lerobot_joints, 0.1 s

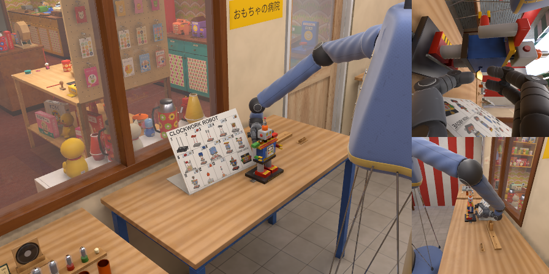R joints 66 50 -107 73 -47 80 11, 628 -275 118, -39 92 -8, 9 12 99, 22, tips 0 -23 159, 15 22 160, -15 21 160. Torso joints 887. Base. Camera 20 1373 1000, 43 -80 -42, -89 -46 -5
{"j1.pos": 65.6, "j2.pos": 50.5, "j3.pos": -107.1, "j4.pos": 73.3, "j5.pos": -47.3, "j6.pos": 80.1, "j7.pos": 11.1, "grip.pos": 14, "thumb_x.pos": 0.0, "thumb_y.pos": -23.0, "thumb_z.pos": 158.9, "index_x.pos": 15.2, "index_y.pos": 21.5, "index_z.pos": 160.1, "middle_x.pos": -15.2, "middle_y.pos": 21.2, "middle_z.pos": 160.3, "t1.pos": 886.8, "forward.pos": 0.0, "left.pos": 0.0, "turn_left.pos": 0.0}

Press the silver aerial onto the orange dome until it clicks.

{"j1.pos": 65.5, "j2.pos": 50.4, "j3.pos": -107.1, "j4.pos": 73.3, "j5.pos": -47.2, "j6.pos": 80.2, "j7.pos": 11.0, "grip.pos": 15, "thumb_x.pos": 0.0, "thumb_y.pos": -23.2, "thumb_z.pos": 159.0, "index_x.pos": 15.2, "index_y.pos": 21.4, "index_z.pos": 160.3, "middle_x.pos": -15.2, "middle_y.pos": 21.5, "middle_z.pos": 160.4, "t1.pos": 886.9, "forward.pos": 0.1, "left.pos": 0.0, "turn_left.pos": 0.0}
